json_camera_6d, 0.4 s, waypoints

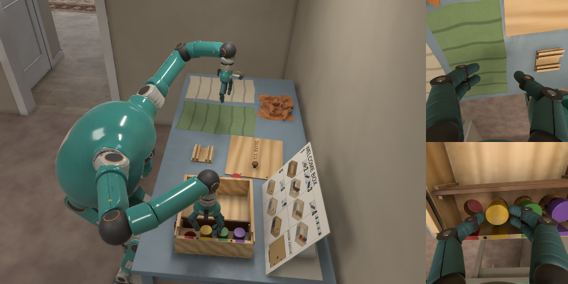R -24 303 1208, -4 78 63, 100 7 -3, 43, tips 0 -31 146, 12 29 146, -12 31 147. L 57 -225 1669, -5 77 64, -31 60 -74, 60, tips 0 39 145, 12 -38 146, -12 -38 147. Base. Camera 1090, 4 -77 -63
{"right": {"position": [-0.024, 0.303, 1.208], "rotation": [0.070, -0.622, 0.780, 0.997, 0.074, -0.030], "gripper": 0.043, "thumb": [0.000, -0.031, 0.146], "index": [0.012, 0.029, 0.146], "middle": [-0.012, 0.031, 0.147]}, "left": {"position": [0.057, -0.225, 1.669], "rotation": [0.951, 0.230, -0.207, -0.306, 0.598, -0.741], "gripper": 0.060, "thumb": [0.000, 0.039, 0.145], "index": [0.012, -0.038, 0.146], "middle": [-0.012, -0.038, 0.147]}, "base": [0.000, 0.000, 0.000]}

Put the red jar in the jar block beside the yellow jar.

{"right": {"position": [-0.021, 0.262, 1.181], "rotation": [0.069, -0.622, 0.780, 0.997, 0.075, -0.029], "gripper": 0.044, "thumb": [0.000, -0.032, 0.146], "index": [0.012, 0.031, 0.146], "middle": [-0.012, 0.030, 0.147]}, "left": {"position": [0.056, -0.224, 1.669], "rotation": [0.951, 0.230, -0.208, -0.306, 0.598, -0.741], "gripper": 0.060, "thumb": [0.000, 0.038, 0.145], "index": [0.012, -0.038, 0.146], "middle": [-0.012, -0.037, 0.147]}, "base": [0.000, 0.000, 0.000]}
